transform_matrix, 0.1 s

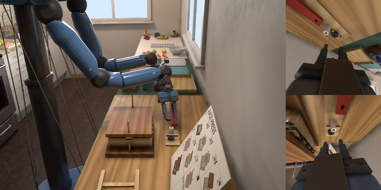R 594 -206 113, 12 -49 -86, 97 23 0, 36. L 603 192 116, 46 19 -87, -51 86 -8, 37. Base. Camera 512 -1317 709, -4 92 -40, 100 3 -3
right matrix: -0.202 0.973 0.116 0.594 0.840 0.233 -0.490 -0.206 -0.504 -0.002 -0.864 0.113; gripper: 0.036
left matrix: -0.730 -0.505 0.460 0.603 -0.474 0.860 0.192 0.192 -0.492 -0.077 -0.867 0.116; gripper: 0.037
base: 0.000 0.000 0.000

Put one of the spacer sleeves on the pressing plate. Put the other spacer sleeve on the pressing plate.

right matrix: -0.181 0.978 0.103 0.598 0.845 0.208 -0.493 -0.205 -0.503 -0.002 -0.864 0.094
left matrix: -0.772 -0.437 0.462 0.615 -0.397 0.899 0.187 0.174 -0.497 -0.039 -0.867 0.096; gripper: 0.035
